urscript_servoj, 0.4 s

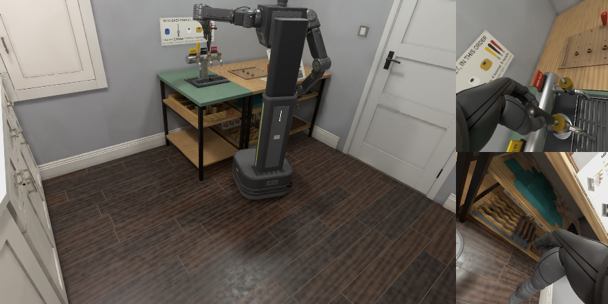R joints -40 13 0 83 0 -11 -1, 163 -299 660, -7 -19 -98, 99 13 -10, 81, tips 13 -10 103, 18 89 104, 3 90 105, -11 90 102, -24 88 86. L joints 97 67 -111 92 88 -38 6, 571 349 1079, 0 0 -100, -94 34 0, 20, tips 16 -22 104, 19 -53 105, 4 -56 105, -8 -34 51, -17 -33 47. Torso joints 864. Base. Camera -1662 829 1515, 80 -25 -55, -27 -96 5
servoj([-0.6921, 0.2239, -0.0014, 1.4505, 0.0065, -0.1970, -0.0137]) # right
rq_move(0) # right
set_thumb([0.013, -0.010, 0.103]) # right
set_index([0.018, 0.089, 0.104]) # right
set_middle([0.003, 0.090, 0.105]) # right
set_ring([-0.011, 0.090, 0.102]) # right
set_little([-0.024, 0.088, 0.086]) # right
servoj([1.6871, 1.1746, -1.9366, 1.6087, 1.5390, -0.6662, 0.1109]) # left
rq_move(192) # left
set_thumb([0.016, -0.022, 0.104]) # left
set_index([0.019, -0.053, 0.105]) # left
set_middle([0.004, -0.056, 0.105]) # left
set_ring([-0.008, -0.034, 0.051]) # left
set_little([-0.017, -0.033, 0.047]) # left
set_torso([0.864])
set_base([0.000, 0.000, 0.0000])

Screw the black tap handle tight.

servoj([-0.6916, 0.2230, -0.0012, 1.4504, 0.0058, -0.1977, -0.0140]) # right
servoj([1.6184, 1.1523, -1.8489, 1.4898, 1.8564, -0.7333, -0.4162]) # left
rq_move(244) # left
set_thumb([0.014, -0.046, 0.095]) # left
set_index([0.018, -0.041, 0.100]) # left
set_middle([0.005, -0.045, 0.100]) # left
set_ring([-0.008, -0.034, 0.048]) # left
set_little([-0.018, -0.034, 0.043]) # left
set_base([0.000, 0.000, 0.0001])
